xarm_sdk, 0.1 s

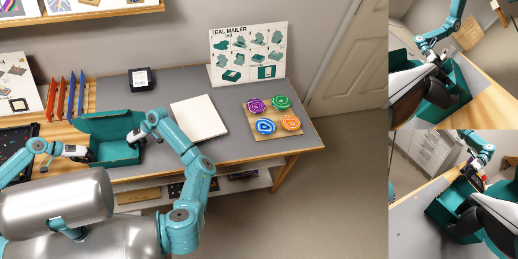R 556 -93 840, 1 3 -100, 1 100 3, 0, tips 15 35 123, 17 55 123, 7 46 60. L 513 115 849, 2 -25 -97, -6 97 -25, 1, tips 13 -35 123, 16 -59 124, 7 -45 64. Base. Camera -116 -246 1887, 57 -9 -82, -16 -99 0
right.set_servo_cartesian([555.5, -92.9, 840.3, 178.5, 0.7, 179.5])
right.set_gripper_position(0)
right.move_thumb(14.9, 35.4, 122.9)
right.move_index(16.5, 54.9, 123.0)
right.move_middle(6.9, 45.6, 59.6)
left.set_servo_cartesian([512.9, 114.5, 849.1, -165.4, 0.3, -176.4])
left.set_gripper_position(13)
left.move_thumb(12.7, -35.3, 122.5)
left.move_index(16.3, -58.9, 124.0)
left.move_middle(6.5, -44.7, 64.0)
base.move(0.0, 0.0, 0.0)

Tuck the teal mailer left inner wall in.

right.set_servo_cartesian([554.2, -93.5, 826.4, 178.9, -0.3, 179.6])
right.move_thumb(16.3, 48.4, 118.9)
right.move_index(17.5, 48.0, 119.9)
right.move_middle(6.8, 45.2, 63.6)
left.set_servo_cartesian([514.0, 115.2, 837.0, -167.8, 0.0, -179.4])
left.set_gripper_position(0)
left.move_thumb(22.7, -65.3, 108.5)
left.move_index(22.3, -28.9, 108.0)
left.move_middle(6.5, -44.7, 63.0)
base.move(0.1, -0.1, 0.0)
